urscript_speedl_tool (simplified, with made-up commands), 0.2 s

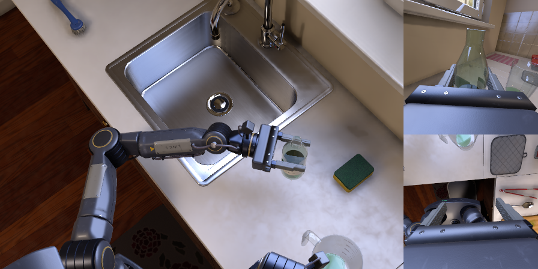R 44 1161 188, 0 100 0, 61 0 -80, 110. L 137 1352 578, 97 0 -26, -26 1 -97, 60. Camera 1523, -8 90 43, 100 9 0

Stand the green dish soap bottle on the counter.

right: speedl(in_tool([0.000, 0.000, 0.000, 0.00, 0.00, 0.00]), a=5)
right: rq_move(0)
left: speedl(in_tool([-0.096, -0.050, -0.005, 0.48, -0.01, 0.00]), a=5)
left: rq_move(130)
